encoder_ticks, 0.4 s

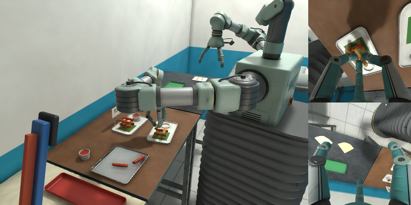R joints 106 63 -77 113 -129 145 87, 398 -338 271, 0 0 -100, 0 100 0, 142, tips 0 -82 147, 71 41 147, -71 41 147. L joints 87 43 -92 117 -122 105 62, 415 177 68, -10 -3 -99, 92 37 -10, 11, tips 0 16 146, 10 -7 145, -10 -7 145. Torso joints 315. Base. Camera -164 933 628, 57 -71 -42, -78 -63 1
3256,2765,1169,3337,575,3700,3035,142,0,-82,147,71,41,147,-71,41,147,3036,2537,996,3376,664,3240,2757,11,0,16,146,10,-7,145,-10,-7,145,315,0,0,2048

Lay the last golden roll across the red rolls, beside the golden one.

3256,2765,1169,3337,575,3699,3035,142,0,-82,147,71,41,147,-71,41,147,3006,2535,990,3373,643,3215,2768,0,0,13,145,10,-6,144,-9,-6,144,315,0,0,2048
